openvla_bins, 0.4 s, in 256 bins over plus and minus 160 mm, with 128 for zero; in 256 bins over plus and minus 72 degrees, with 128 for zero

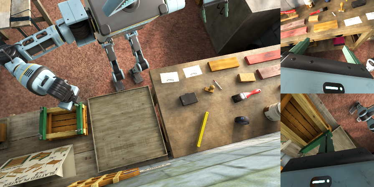R -331 52 852, -4 32 95, 25 -91 32, 2. L 458 -461 1003, 24 93 30, -93 14 33, 110. Base. Camera 964, 3 -33 -94

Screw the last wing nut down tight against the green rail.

128 128 128 128 128 128 43 128 128 128 128 128 128 255 128 128 128
